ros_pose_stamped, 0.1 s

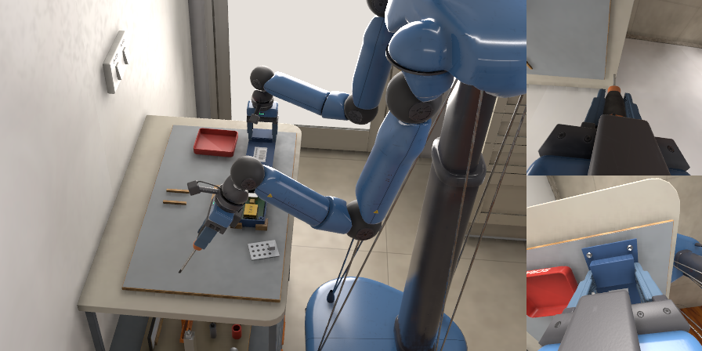R 397 -377 43, 0 0 -100, -100 8 0, 67. L 529 262 248, 48 5 -88, 10 99 11, 33. Base. Camera 376 1392 1468, 1 -74 -67, -100 -1 0
right_pose: {position: {x: 0.3972, y: -0.3774, z: 0.0434}, orientation: {x: 0.677, y: -0.736, z: 0.000, w: 0.003}}
right_gripper: {position: 0.0673}
left_pose: {position: {x: 0.5293, y: 0.2616, z: 0.2475}, orientation: {x: 0.064, y: 0.967, z: 0.041, w: 0.244}}
left_gripper: {position: 0.0326}
base: {forward: 0.0000, left: 0.0000, turn_left: 0.000}

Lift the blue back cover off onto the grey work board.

right_pose: {position: {x: 0.3973, y: -0.3764, z: 0.0351}, orientation: {x: 0.677, y: -0.736, z: 0.000, w: 0.002}}
right_gripper: {position: 0.0574}
left_pose: {position: {x: 0.5292, y: 0.2616, z: 0.2476}, orientation: {x: 0.064, y: 0.967, z: 0.041, w: 0.245}}
left_gripper: {position: 0.0000}
base: {forward: 0.0002, left: -0.0001, turn_left: 0.000}
